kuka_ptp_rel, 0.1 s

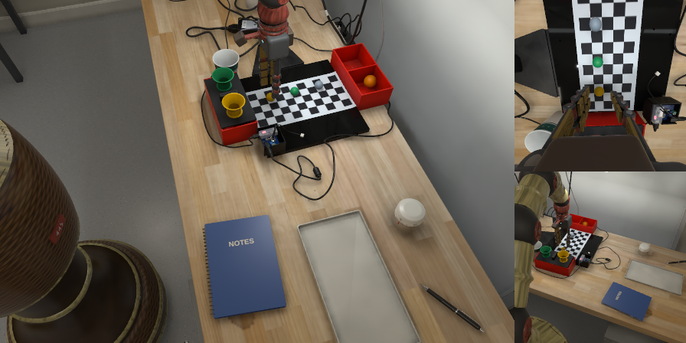R joints -38 52 23 55 0 49 15, 627 460 75, 0 0 -100, 39 -92 0, 44. Torso joints 262. Base. Camera 665 -321 836, -6 55 -83, 100 9 -1

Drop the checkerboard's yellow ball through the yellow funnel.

PTP_REL {A1 -0.02, A2 0.15, A3 0.06, A4 -0.04, A5 0.00, A6 -0.16, A7 0.02}
